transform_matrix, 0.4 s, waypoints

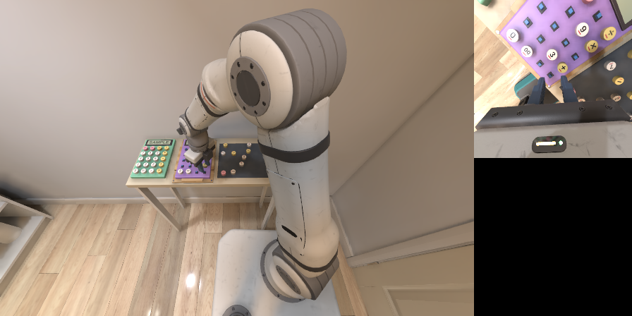R 391 297 67, 0 1 -100, 85 -52 -1, 29. Camera -1 152 628, 62 2 -79, 3 -100 0
matrix: 0.520 0.854 0.001 0.391 0.854 -0.520 0.013 0.297 0.012 -0.006 -1.000 0.067; gripper: 0.029

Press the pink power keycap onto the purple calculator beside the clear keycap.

matrix: 0.460 0.888 0.009 0.396 0.888 -0.460 0.002 0.228 0.006 0.007 -1.000 0.043
